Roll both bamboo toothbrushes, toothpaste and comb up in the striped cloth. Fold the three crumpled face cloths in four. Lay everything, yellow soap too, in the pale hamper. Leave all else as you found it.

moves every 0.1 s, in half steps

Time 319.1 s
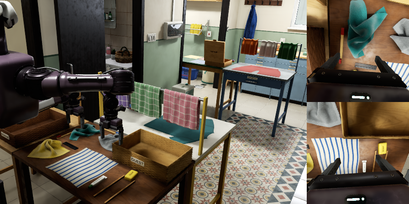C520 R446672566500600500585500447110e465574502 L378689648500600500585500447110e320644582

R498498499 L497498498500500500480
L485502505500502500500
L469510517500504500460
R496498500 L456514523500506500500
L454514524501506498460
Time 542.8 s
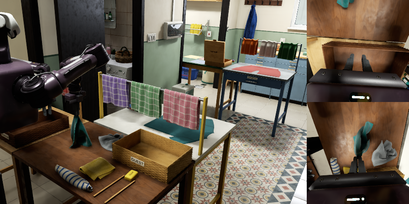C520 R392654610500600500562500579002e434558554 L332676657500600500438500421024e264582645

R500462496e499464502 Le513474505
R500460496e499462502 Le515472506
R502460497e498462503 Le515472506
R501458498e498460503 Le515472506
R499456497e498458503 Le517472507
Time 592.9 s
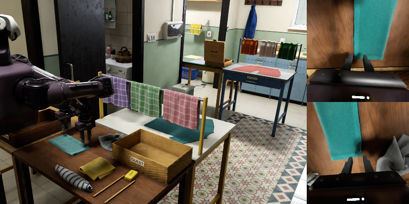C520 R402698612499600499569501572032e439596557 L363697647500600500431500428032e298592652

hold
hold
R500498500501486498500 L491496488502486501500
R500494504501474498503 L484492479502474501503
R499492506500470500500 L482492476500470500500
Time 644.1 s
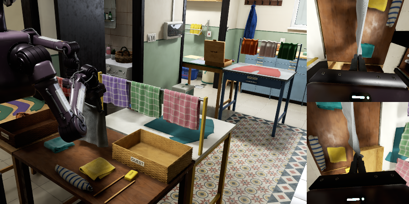C520 R429637588517596521559473576002e416624501 L387637621500600500439500421003e320554648

hold
hold
hold
hold
hold
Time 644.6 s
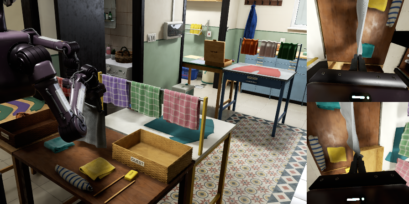C520 R429637588517596521559473576002e416624501 L387637621500600500439500421003e320554648

hold
hold
hold
hold
hold
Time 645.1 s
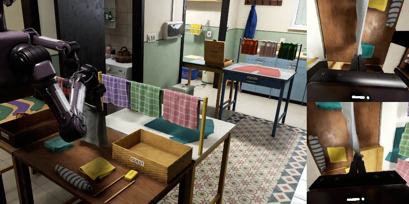C520 R429637588517596521559473576002e416624501 L387637621500600500439500421003e320554648

hold
hold
hold
hold
hold
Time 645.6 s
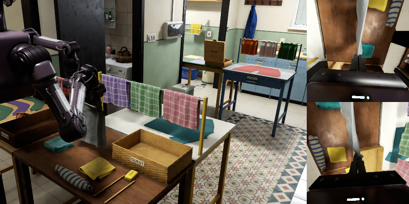C520 R429637588517596521559473576002e416624501 L387637621500600500439500421003e320554648

hold
hold
hold
hold
hold
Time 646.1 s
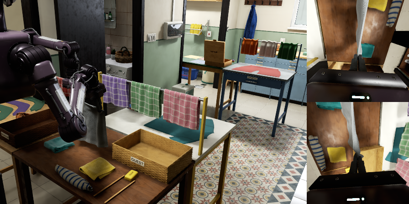C520 R429637588517596521559473576002e416624501 L387637621500600500439500421003e320554648

hold
hold
hold
hold
hold
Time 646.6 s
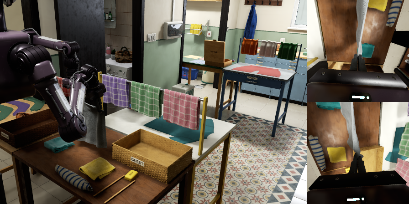C520 R429637588517596521559473576002e416624501 L387637621500600500439500421003e320554648

hold
hold
hold
hold
hold
hold
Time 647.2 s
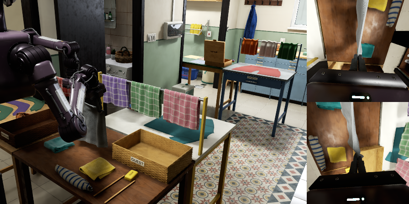C520 R429637588517596521559473576002e416624501 L387637621500600500439500421003e320554648

hold
R500514500499502502500 L500514500e505496499
R502530504 L501528503e509490496
R502534504496502502500 L502534504500502500500e508490498
R504532505 L503532506e508500498
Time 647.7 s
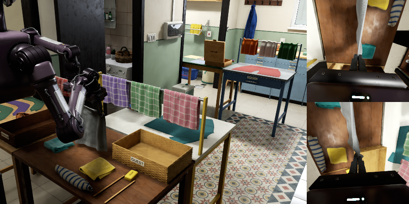C520 R429643589515597519560475576002e413625501 L387643622500600500438500421003e321553647

R508530514496500502500 L509528512
R513528521495500504500 L514528520
R518524524495500504500 L518526524
R518524524496500502500 L518524524
R516522523496500502500 L516522523501500498500
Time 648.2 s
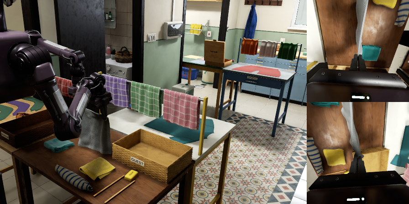C520 R434651596512598515561481577002e409627508 L392651629500600500438500422003e325556646

R517520522496500502500 L516520521502500497500
R516520521496500502500 L516520521
R516520521 L515522522504500498500
R517520522499500502500 L516522523
R517520522496500502500 L517520522504500498500
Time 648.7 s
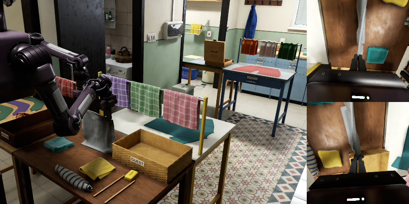C520 R439657602509599512561485578002e405628517 L397657634502600502438503422003e328559644

R516522523496500502500 L517520522
R516522523 L517522522502498497500
R517522522499500502500 L516524523
R517522522497500501500 L516524523504500498500
R518524524497500501500 L516524523
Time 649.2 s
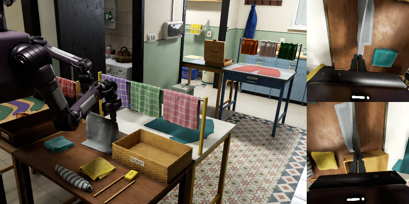C520 R445664609507599509561489578002e402626527 L403664642504600505438506422003e332563642

R521522524 L517522522504500498500
R517522522499500502500 L517522522
R516524521 L515524522504500498500
R516522521 L517524522505500496500
R516522521498502499500 L516522523505500496500
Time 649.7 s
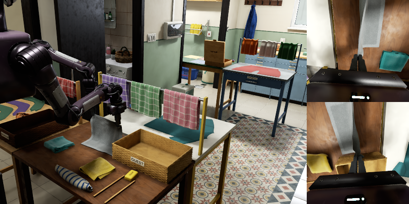C520 R450671615506600508561490578002e401624536 L408670648506600507438509422003e337568638

R517522522 L516522521505500496500
R517524522500500500500 L515522522
R514522520 L514524520504500498500
R515522518500500500500 L515524518505500496500
R515522518 L515522518505500496500
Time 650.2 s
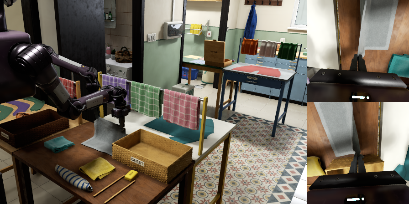C520 R455678622505600507562491578002e401619545 L413678655509599511438514422003e342573633

R513522517 L512522519504500498500
R513522517 L512522519505498496500
R513520517 L512522516
R507510508 L507512508
R500502500 L500500500501500498500
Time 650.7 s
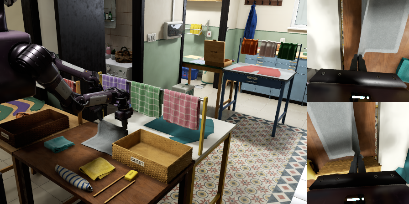C520 R458684627506600507562491578002e403614551 L417684660510599513439517422003e348579625

L493496496
R497496498
hold
hold
hold
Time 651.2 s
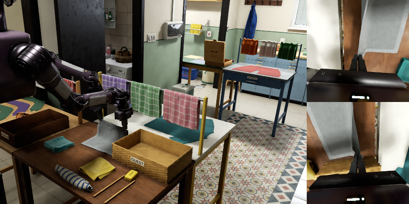C520 R458684627506600507562491578002e403614551 L417684660511599513439517422003e347579626

hold
R499496495 L493496496
hold
hold
hold
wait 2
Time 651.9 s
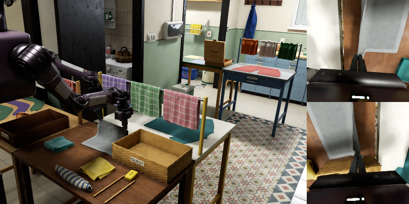C520 R458684626506600507562491578002e403614551 L416684659511599513439517422003e347579626

R494500490497498498500e502494508 L487500486
R489502480495496497500e499500502 L482502476500498500500
R486504476493496496500 L481502473499498502500
R486504476493496496500 L481502473499498502500
R486504473493498496500 L481504468499498502500e494496506
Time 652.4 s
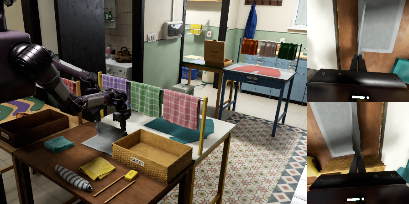C520 R456685622508600503559493580002e402616548 L413685654510599513440516422003e343578630

R485504470496500495500 L480504467497498501500
R483504469496500495500 L478504466497498501500
R482504471496500495500 L478504466497496501500
R486506476496500495500 L480506470
R489508480 L485508475499498502500
